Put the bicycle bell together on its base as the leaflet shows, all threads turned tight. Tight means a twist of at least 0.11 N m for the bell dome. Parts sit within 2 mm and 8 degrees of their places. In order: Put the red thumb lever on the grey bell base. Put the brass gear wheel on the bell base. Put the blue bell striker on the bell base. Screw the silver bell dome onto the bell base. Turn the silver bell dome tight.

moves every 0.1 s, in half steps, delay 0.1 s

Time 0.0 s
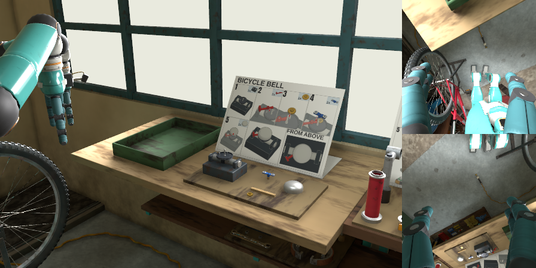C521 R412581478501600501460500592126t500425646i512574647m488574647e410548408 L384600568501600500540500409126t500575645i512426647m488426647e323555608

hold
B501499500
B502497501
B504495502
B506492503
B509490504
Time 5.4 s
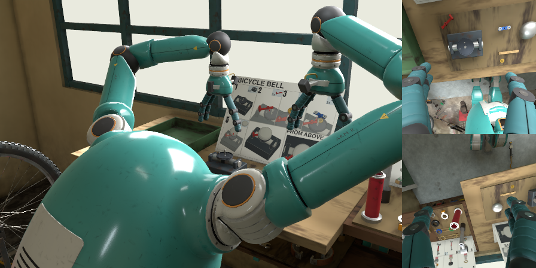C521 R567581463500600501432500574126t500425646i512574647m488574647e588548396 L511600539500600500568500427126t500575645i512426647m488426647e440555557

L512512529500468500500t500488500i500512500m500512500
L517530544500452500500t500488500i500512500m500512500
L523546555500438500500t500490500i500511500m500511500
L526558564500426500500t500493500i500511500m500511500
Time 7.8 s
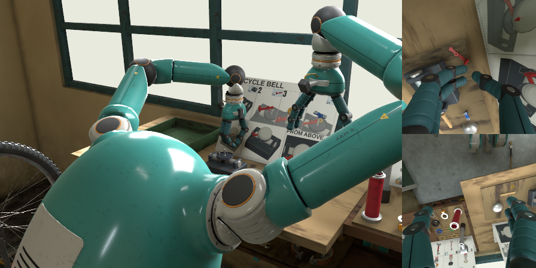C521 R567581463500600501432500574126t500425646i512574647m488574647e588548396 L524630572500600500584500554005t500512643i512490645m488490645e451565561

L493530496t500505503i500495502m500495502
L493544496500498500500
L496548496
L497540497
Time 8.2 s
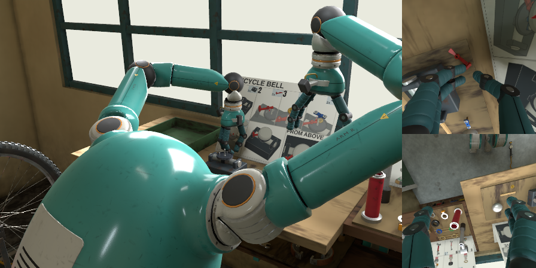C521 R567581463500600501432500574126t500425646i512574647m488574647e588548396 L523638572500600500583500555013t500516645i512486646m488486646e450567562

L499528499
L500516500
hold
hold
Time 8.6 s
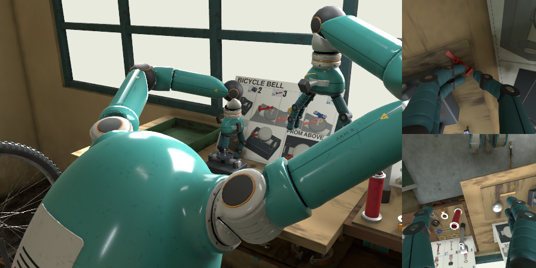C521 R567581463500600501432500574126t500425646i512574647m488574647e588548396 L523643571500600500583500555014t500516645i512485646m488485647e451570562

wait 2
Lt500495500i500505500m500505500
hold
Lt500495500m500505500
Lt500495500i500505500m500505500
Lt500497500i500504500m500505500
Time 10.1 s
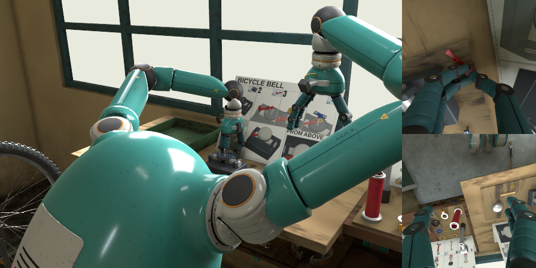C521 R567581463500600501432500574126t500425646i512574647m488574647e588548396 L523642571500600500583500555000t500508645i512492646m488496645e451570562

L499480499501514499500
L494480495500532500500i500504498
L489478488500554500500
L485476484500572497500
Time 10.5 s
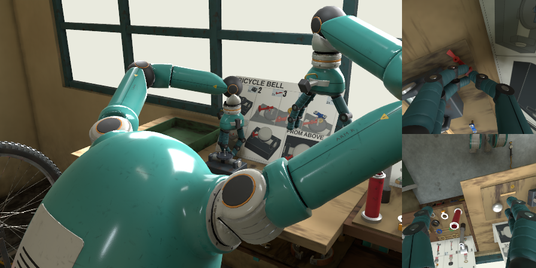C521 R567581463500600501432500574126t500425646i512574647m488574647e588548396 L522638571500600500589500545000t500508645i512492646m488495645e449568562

L479474481501582496500
L477476477503588497500t500497499i500504499m500501500e466492499
L477478474503590497500t500496499i500505499m500502500e470490498
L476478476501590499500i500506498m500502499
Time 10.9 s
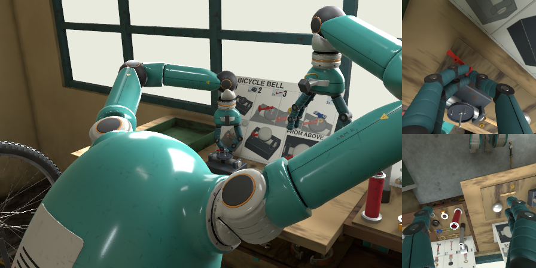C521 R567581463500600501432500574126t500425646i512574647m488574647e588548396 L518633567503600501599497487000t500508645i512492646m488495645e443567562

L476478476503590497500t500495498i500507497m500503499
L476478476503590497500t500494498
L476478476504590498500t500494497i500507497m500503499
L476478476504590498500t500493497i500508497e471496496
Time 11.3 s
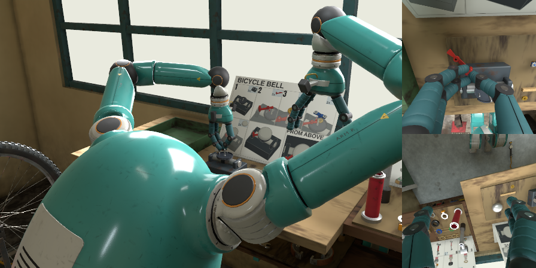C521 R567581463500600501432500574126t500425646i512574647m488574647e588548396 L513628561505600501569497428000t500508645i512492646m488497645e436567562

L476478476505588497500m500503499e471492493
L476478476505588497500
L474478475507590498500
L477480474507590498500
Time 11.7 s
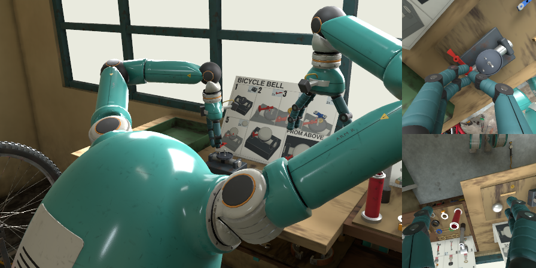C521 R567581463500600501432500574126t500425646i512574647m488574647e588548396 L508623556508600501509500400000t500507645i512492646m488498645e429566561

L476482476507586498500
L479488479507574498500
L485498484506558500500e483496495
L490504491503538500500t500495498m500501499
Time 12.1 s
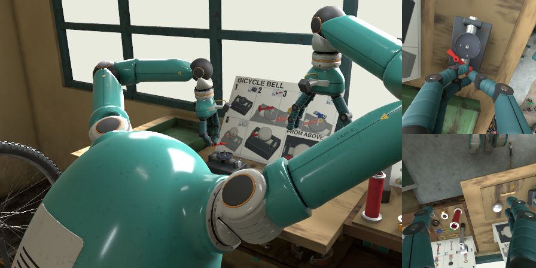C521 R567581463500600501432500574126t500425646i512574647m488574647e588548396 L503620551510599502449507414000t500507645i512492646m488498645e424567560

Lt500498499i500506497m500499500
L499500499500504500500t500499500i500505498
hold
hold
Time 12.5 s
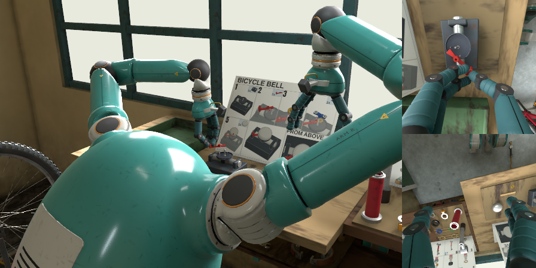C521 R567581463500600501432500574126t500425646i512574647m488574647e588548396 L501620549511599501435508425000t500508645i512493646m488497645e422566559

L501504501498506506500t500497499
L503508503496512510500
L503514503
L501518501
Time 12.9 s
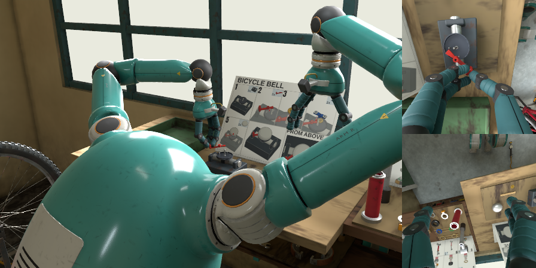C521 R567581463500600501432500574126t500425646i512574647m488574647e588548396 L501621549507600500431504428000t500509646i512493646m488497645e424566560

L500518500
L500514500
hold
L500502500
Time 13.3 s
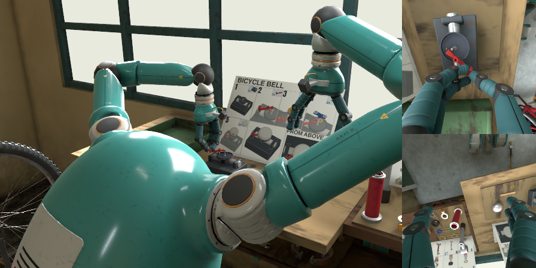C521 R567581463500600501432500574126t500425646i512574647m488574647e588548396 L502624550506600499430504428000t500508646i512493646m488497645e425567560

hold
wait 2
L499502499
hold
L500504500
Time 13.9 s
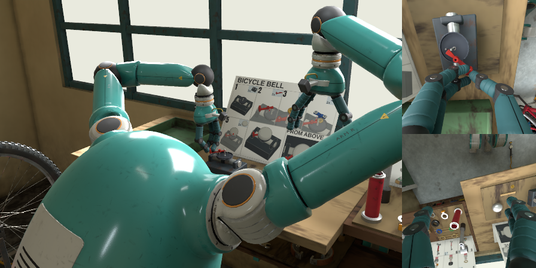C521 R567581463500600501432500574126t500425646i512574647m488574647e588548396 L501625549506600499430504428000t500508646i512493646m488497645e425567560

L500508500
L500510500
L500510500
L500510500
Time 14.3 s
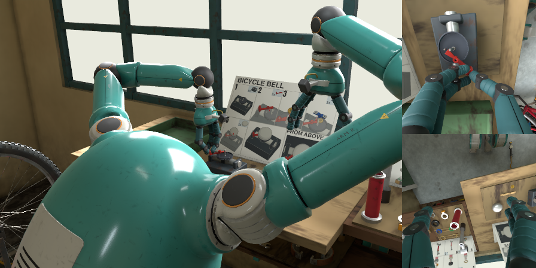C521 R567581463500600501432500574126t500425646i512574647m488574647e588548396 L501626550506600500431504428000t500509646i512493646m488497645e425568560

hold
Lt500495498i500503499
Lt500494497m500501500
Lt500493497i500504499
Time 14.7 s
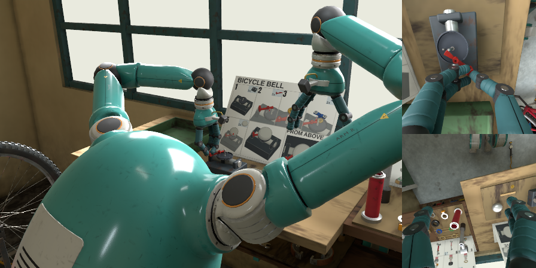C521 R567581463500600501432500574126t500425646i512574647m488574647e588548396 L501627550506600500431504428000t500510646i512494646m488497645e425568561

Lt500492496i500505498m500502499
L503498500498500509500t500491496m500503499
L504496501495500514500i500506498
L504496501494502519500t500494498m500501500
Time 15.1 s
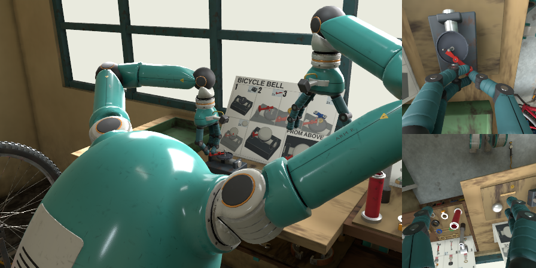C521 R567581463500600501432500574126t500425646i512574647m488574647e588548396 L502627549502600498430500428000t500508645i512493646m488498645e426568561

L504494501493502520500t500497499i500505498m500499500
L503494503493500520500t500498499i500504498
L503496503493500520500m500499500
L504496501494500516500
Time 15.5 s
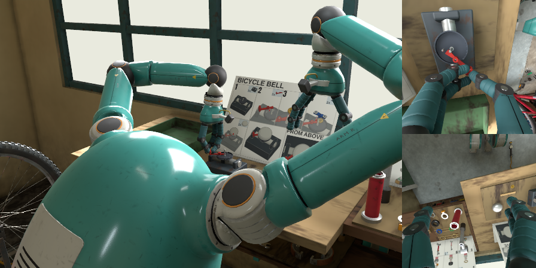C521 R567581463500600501432500574126t500425646i512574647m488574647e588548396 L502626550488599493431486429000t500508646i512493646m488497645e434567562

L503496500497500513500
L500498500498500509500
hold
hold
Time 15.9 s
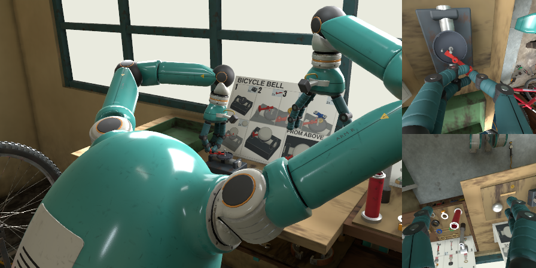C521 R567581463500600501432500574126t500425646i512574647m488574647e588548396 L502625550480597490432478430000t500508646i512493646m488497645e440567562

L500500500
hold
L500502500501500496500
L499504499504500490500
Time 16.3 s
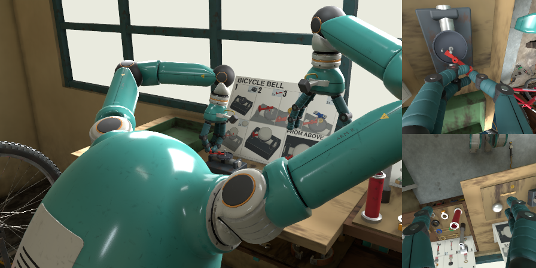C521 R567581463500600501432500574126t500425646i512574647m488574647e588548396 L502625550480597490432479430000t500509646i512493646m488497645e440567562

L496504499505500488500
L496506499505500486500
L499506499503500487500
L499504499504500490500
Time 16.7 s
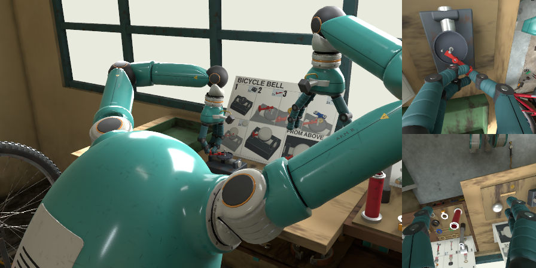C521 R567581463500600501432500574126t500425646i512574647m488574647e588548396 L502626550489599493431488429000t500509646i512493646m488497645e435567562

L499502499502500494500e487494497
hold
L500500500
hold
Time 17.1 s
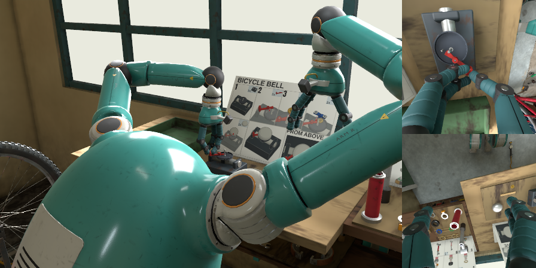C521 R567581463500600501432500574126t500425646i512574647m488574647e588548396 L502627549493600495430491429000t500509646i512493646m488497645e432567561

hold
Lt500498499i500502499
Lt500501500i500501500
Lt500502500i500498500m500498500
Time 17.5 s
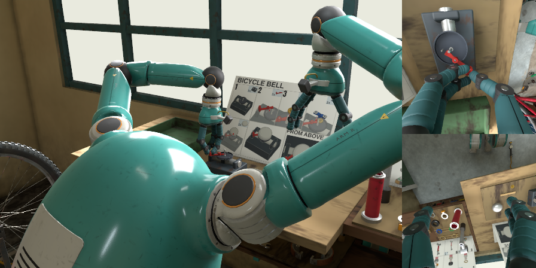C521 R567581463500600501432500574126t500425646i512574647m488574647e588548396 L502627549493600495430491429000t500509646i512492646m488497645e432567562

Lt500503500i500497500m500497500
Lt500504500i500496500m500495500
Lt500505500i500494500m500493501
Li500496500m500493501
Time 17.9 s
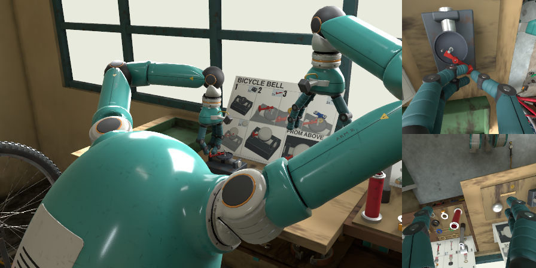C521 R567581463500600501432500574126t500425646i512574647m488574647e588548396 L502627549493600495430491429004t500512646i512490646m488494645e433567562

Lt500502500
Li500499501m500496501
hold
L500496500
L500490500
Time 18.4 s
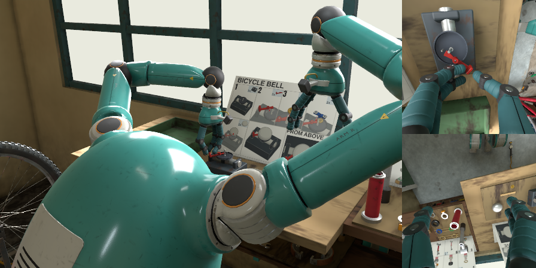C521 R567581463500600501432500574126t500425646i512574647m488574647e588548396 L502627549493600495430491429012t500515646i512486647m488487646e433567562

L500480500503500497500
L500470500504500493500
L499464499505500491500
L499464499508500491500
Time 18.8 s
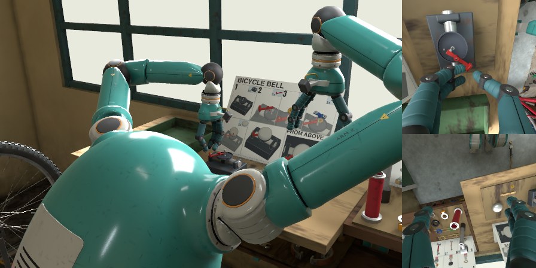C521 R567581463500600501432500574126t500425646i512574647m488574647e588548396 L502623549495600496430494429012t500515646i512486647m488487646e431566561

L500474500505500494500
L500488500
hold
hold
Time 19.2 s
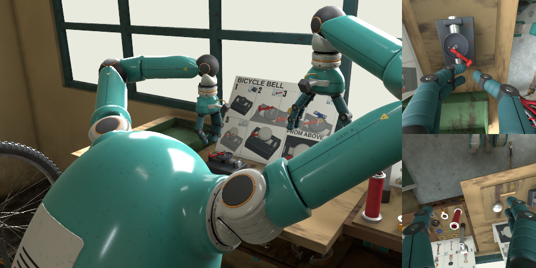C521 R567581463500600501432500574126t500425646i512574647m488574647e588548396 L502617549500600500430500429012t500515646i512486647m488487646e429565560

Lm500499500
Lt500508503i500492503m500491503
Lt500524505i500472505m500472505
Lt500548503i500455503m500453503
Lt500548498i500453498m500450497
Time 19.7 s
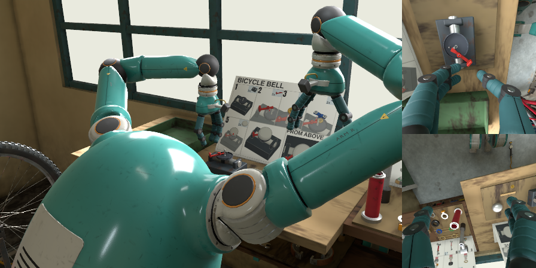C521 R567581463500600501432500574126t500425646i512574647m488574647e588548396 L502617549500600500430500429041t500529650i512471651m488471651e429565560

Lt500539495i500464495m500463495
Lt500519495i500479495
Lt500508497
hold
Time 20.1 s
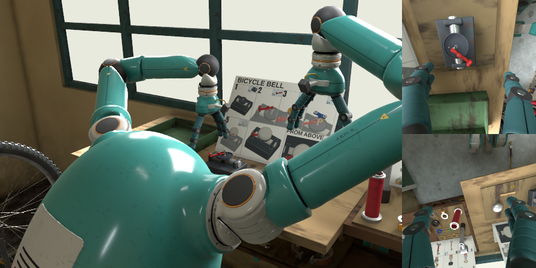C521 R567581463500600501432500574126t500425646i512574647m488574647e588548396 L502617549500600500430500429126t500574647i512428648m488427647e429565560

L503500497501496499500t500497499i500503499m500503499
L512494484501482499500t500488500i500511500m500512500
L524490467500466500500t500488500i500511500
L540500442500448500500t500489500i500511500m500511500e551478497
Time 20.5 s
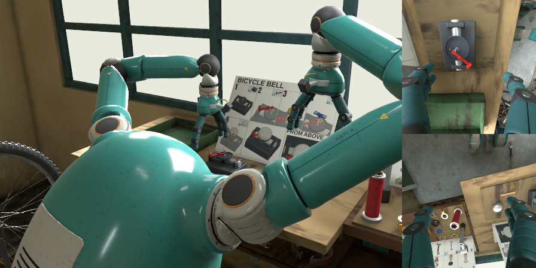C521 R567581463500600501432500574126t500425646i512574647m488574647e588548396 L503616547500600500437500422116t500567646i512434647m488434647e430564560

L554510425500430500500t500493499i500510499m500510499e572474494
L563516411500420500500t500495499i500510499m500510499e587474489
L567518407500414500500t500495500i500511500m500511500e595474483
L568520405500410500500t500494500i500512498m500512498e600474474
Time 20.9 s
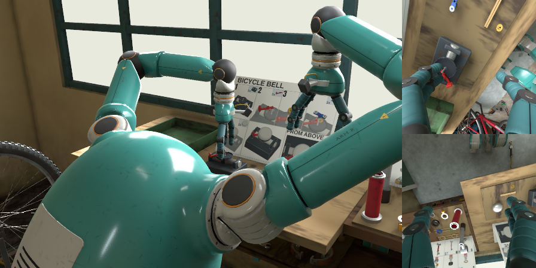C521 R567581463500600501432500574126t500425646i512574647m488574647e588548396 L516619530500600500484500401094t500558645i512447646m488447646e445559559

L567524407500410500500t500493500i500513494m500513494e603476466
L555542420500416500500t500492500i500512490m500512490e587486468
L542556441499424499500t500491499i500513486m500513486e569498473
L522560466499440499500t500491496i500511489m500511489
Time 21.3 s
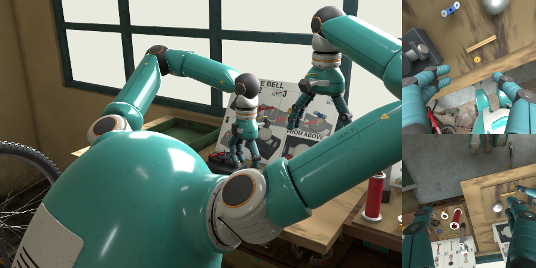C521 R567581463500600501432500574126t500425646i512574647m488574647e588547396 L529626512499600501547501412070t500550646i512463639m488463639e466555552

L509550487499458499500t500491493i500511494m500511494
L501528499499478499500t500491489i500510498m500510498
L500508500t500488487i500511499m500511499
Lt500489491i500505500m500505500
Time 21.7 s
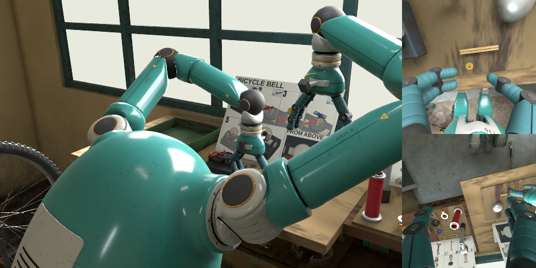C521 R567581463500600501432500574126t500425646i512574647m488574647e588548396 L531635509500600500568500427045t500537637i512476631m488476631e473557551

Lt500492495i500505500m500505500
Lt500494499i500502500m500502500
Lt500495500
Lt500492500
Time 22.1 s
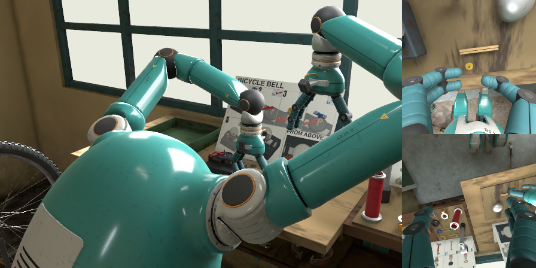C521 R567581463500600501432500574126t500425646i512574647m488574647e588548396 L531635509500600500568500427029t500527630i512481631m488481631e473557551

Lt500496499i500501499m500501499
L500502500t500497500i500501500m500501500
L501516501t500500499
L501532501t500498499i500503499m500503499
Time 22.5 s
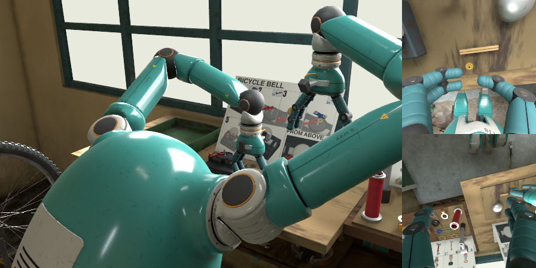C521 R567581463500600501432500574126t500425646i512574647m488574647e588548396 L531635509500600500568500427023t500522629i512482630m488482630e473557551

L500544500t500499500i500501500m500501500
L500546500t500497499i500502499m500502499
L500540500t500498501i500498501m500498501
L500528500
